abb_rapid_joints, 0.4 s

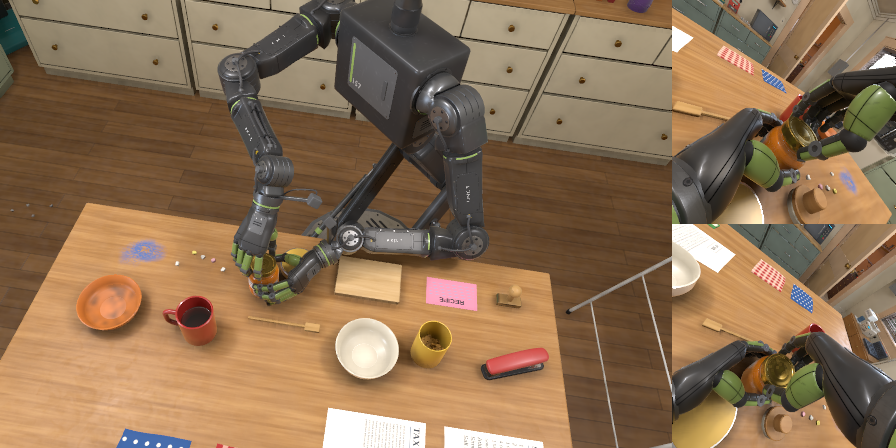R joints 81 -2 -92 74 52 -62 54, 522 163 105, 1 0 -100, 85 52 1, 49, tips 27 18 124, 26 84 125, 1 79 125, -12 73 122, -28 75 109. L joints 3 33 -31 109 -34 -33 148, 526 166 58, 70 -67 -25, -69 -72 1, 60, tips 14 -11 124, 22 -85 125, 6 -88 125, -12 -89 120, -28 -102 103. Torso joints 412. Camera 838 733 1126, -41 -44 -80, -79 60 7
T_ROB_R: MoveAbsJ [81.5,-2.5,-91.9,74.2,52.1,-61.8,54.2], vmax, fine, tool0;
T_ROB_R: g_MoveTo 48.8;
T_ROB_R: Set_thumb [26.6,18.0,123.9];
T_ROB_R: Set_index [26.3,84.3,125.4];
T_ROB_R: Set_middle [0.8,79.3,125.1];
T_ROB_R: Set_ring [-12.3,73.5,121.6];
T_ROB_R: Set_little [-27.6,75.2,109.4];
T_ROB_L: MoveAbsJ [2.6,33.4,-30.8,108.8,-34.2,-32.6,148.0], vmax, fine, tool0;
T_ROB_L: g_MoveTo 60.3;
T_ROB_L: Set_thumb [13.9,-11.1,124.1];
T_ROB_L: Set_index [22.4,-85.2,125.4];
T_ROB_L: Set_middle [5.6,-87.6,124.6];
T_ROB_L: Set_ring [-12.0,-89.0,120.3];
T_ROB_L: Set_little [-28.1,-102.0,103.4];
Set_torso [412.0];

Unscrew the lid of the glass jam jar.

T_ROB_R: MoveAbsJ [81.4,-1.6,-91.6,74.2,54.6,-60.0,49.1], vmax, fine, tool0;
T_ROB_R: g_MoveTo 34.3;
T_ROB_R: Set_thumb [13.5,70.9,97.9];
T_ROB_R: Set_index [20.3,44.5,114.4];
T_ROB_R: Set_middle [6.1,57.5,118.2];
T_ROB_R: Set_ring [-12.2,72.7,121.6];
T_ROB_R: Set_little [-27.5,75.7,109.4];
T_ROB_L: MoveAbsJ [2.7,34.2,-31.0,107.9,-34.1,-30.3,148.2], vmax, fine, tool0;
T_ROB_L: g_MoveTo 45.7;
T_ROB_L: Set_thumb [13.7,-69.8,99.3];
T_ROB_L: Set_index [21.1,-51.2,118.4];
T_ROB_L: Set_middle [5.7,-67.9,121.2];
T_ROB_L: Set_ring [-10.4,-78.1,120.4];
T_ROB_L: Set_little [-28.2,-102.8,103.3];
